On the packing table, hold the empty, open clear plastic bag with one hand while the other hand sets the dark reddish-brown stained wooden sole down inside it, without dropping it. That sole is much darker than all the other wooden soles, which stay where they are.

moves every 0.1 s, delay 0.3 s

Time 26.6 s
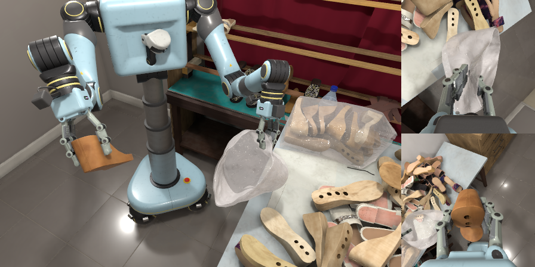C542 R445613350535576445407532484049e410630431 L548653395489588455410472467003e533649480

L448502460498515502500
L448504461499515502500
L447507462499514502500
L447510466498514501500
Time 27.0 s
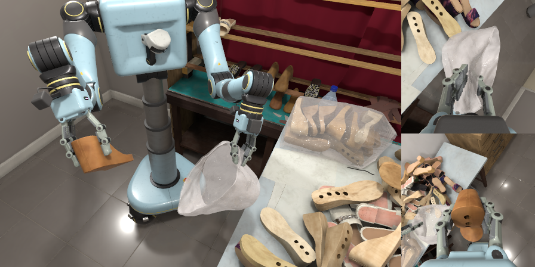C542 R444613350535576445407532484049e410630431 L525653378477588458406469487003e520639468

L449511473498513501500
L458510482498510501500
L470507490499507500500
L485504496
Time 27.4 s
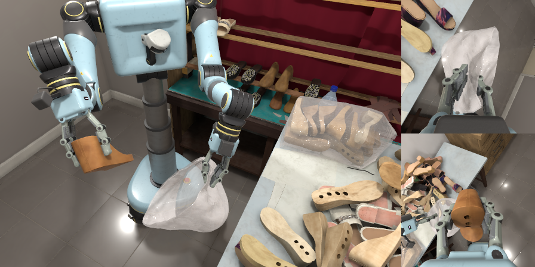C542 R444613350535576445407532484049e410630431 L503656363467587463406467508003e511625460

hold
hold
hold
hold
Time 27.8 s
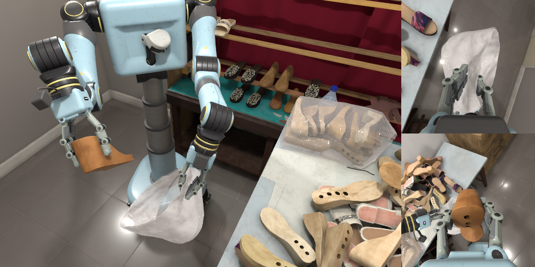C542 R444613350536576446407532484049e410630431 L492659359464587465407468516003e508619458

hold
R499498502
L501500500
hold
